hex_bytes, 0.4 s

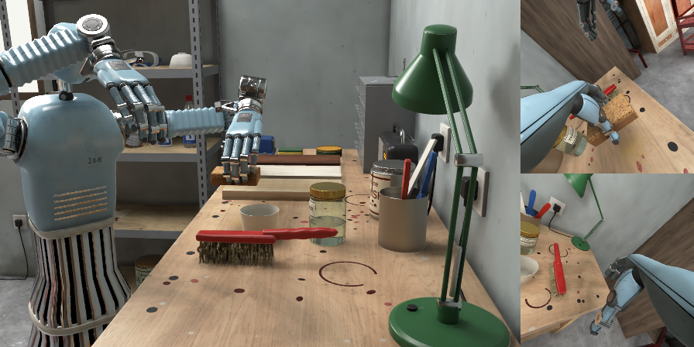R -236 154 979, 0 100 0, 61 0 -80, 108, tips 16 23 126, 25 155 127, 7 155 127, -11 156 122, -28 156 103. L -63 290 1173, -1 100 1, 15 -1 99, 64, tips 16 -48 128, 25 -129 127, 6 -129 127, -11 -129 122, -27 -126 106. Camera 1300, -1 24 97, 100 2 0

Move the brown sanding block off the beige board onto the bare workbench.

7F980380180080080100080080080080080080080080080080080080080080080080C3307FD8047F47E98AB800800800800800800800800800800800800800800800
